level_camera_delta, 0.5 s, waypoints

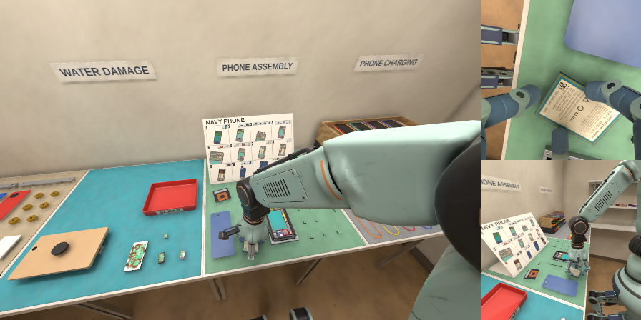R 35 550 228, -1 100 -9, 10 9 99, 51, tips 0 -30 147, 31 16 147, -31 16 147. Base. Camera 576, 0 64 77, 100 0 0

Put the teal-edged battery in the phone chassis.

R500500500500500500484t500501498i492497496m508497496 B500500500
